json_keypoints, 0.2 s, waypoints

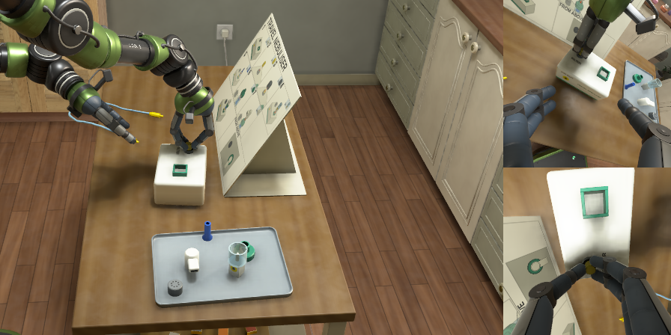R 653 -71 97, -5 4 -100, -80 60 7, 5, tips 0 -10 145, 12 12 147, -12 12 147. L 506 -24 152, 56 -43 -71, -27 -90 34, 90, tips 0 54 146, 12 -53 146, -12 -53 146. Base. Camera -55 -1148 980, 52 62 -59, 79 -61 6
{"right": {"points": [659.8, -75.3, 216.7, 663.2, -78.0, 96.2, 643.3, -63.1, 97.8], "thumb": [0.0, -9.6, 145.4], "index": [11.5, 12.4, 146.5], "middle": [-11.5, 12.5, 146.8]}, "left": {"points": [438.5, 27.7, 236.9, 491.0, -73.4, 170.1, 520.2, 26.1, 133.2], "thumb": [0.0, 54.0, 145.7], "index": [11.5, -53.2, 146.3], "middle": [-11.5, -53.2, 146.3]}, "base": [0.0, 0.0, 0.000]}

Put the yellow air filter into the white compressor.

{"right": {"points": [660.1, -74.9, 214.2, 661.5, -76.3, 93.8, 645.5, -64.4, 95.1], "thumb": [0.0, -3.7, 142.6], "index": [11.5, 8.8, 145.1], "middle": [-11.5, 7.3, 145.1]}, "left": {"points": [438.7, 27.8, 236.8, 491.2, -73.1, 170.0, 520.4, 26.3, 133.1], "thumb": [0.0, 53.7, 145.0], "index": [11.5, -53.3, 146.2], "middle": [-11.5, -53.3, 146.2]}, "base": [-0.1, 0.1, 0.000]}
